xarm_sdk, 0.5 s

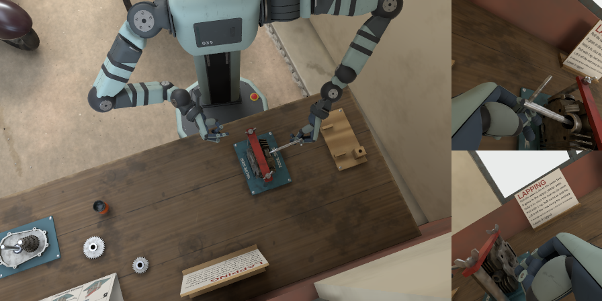R 377 -14 101, 28 94 -17, 96 -29 -1, 0, tips 17 37 67, 15 40 104, 5 37 62, -8 34 55. L 436 203 113, 18 -94 -29, -80 -31 52, 0, tips 12 -52 97, 18 -36 103, 4 -24 94, -9 -37 46. Base. Camera 834 -45 1335, -31 2 -95, 13 99 -2
right.set_servo_cartesian([377.2, -13.8, 100.9, -175.6, -80.2, 69.0])
right.set_gripper_position(0)
right.move_thumb(17.4, 37.2, 67.3)
right.move_index(14.7, 40.1, 104.2)
right.move_middle(5.1, 36.8, 62.1)
right.move_ring(-8.1, 34.1, 55.3)
left.set_servo_cartesian([436.2, 203.3, 113.0, 119.1, -53.7, -13.1])
left.set_gripper_position(0)
left.move_thumb(12.5, -51.7, 97.1)
left.move_index(18.4, -35.6, 102.7)
left.move_middle(3.5, -24.1, 94.4)
left.move_ring(-8.6, -36.7, 46.1)
base.move(0.0, 0.0, 0.0)

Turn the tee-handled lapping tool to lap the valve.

right.set_servo_cartesian([377.7, -14.1, 100.7, -175.4, -80.2, 68.8])
right.move_thumb(17.8, 37.0, 67.5)
right.move_index(14.9, 39.5, 104.0)
right.move_middle(5.2, 36.8, 62.0)
right.move_ring(-8.1, 34.1, 55.2)
left.set_servo_cartesian([434.5, 203.6, 126.3, 106.8, 7.7, 13.8])
left.move_thumb(18.6, -71.1, 81.7)
left.move_index(14.1, -21.2, 94.0)
left.move_middle(3.3, -23.4, 93.8)
left.move_ring(-8.5, -36.3, 46.7)
